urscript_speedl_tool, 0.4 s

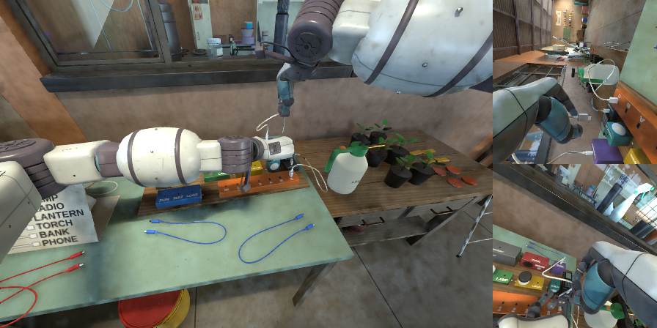R 113 251 524, 0 100 -1, 8 1 100, 0, tips 24 49 134, 28 65 136, 9 56 79. L 113 390 525, 11 56 82, -97 24 -3, 9, tips 22 -37 153, 23 -80 155, 9 -55 93. Base. Camera 577, 0 66 75, 100 0 0

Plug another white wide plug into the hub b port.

speedl(in_tool([0.000, 0.000, 0.000, 0.00, 0.00, 0.00]), a=5) # right
rq_move(254) # right
set_thumb([0.000, 0.000, 0.000]) # right
set_index([0.000, 0.000, 0.000]) # right
set_middle([0.000, 0.000, 0.000]) # right
speedl(in_tool([0.002, -0.007, 0.001, 0.00, 0.00, 0.00]), a=5) # left
rq_move(255) # left
set_thumb([0.000, -0.009, 0.000]) # left
set_index([0.003, 0.012, 0.000]) # left
set_middle([0.000, 0.000, 0.000]) # left
set_base([0.000, 0.000, 0.000])
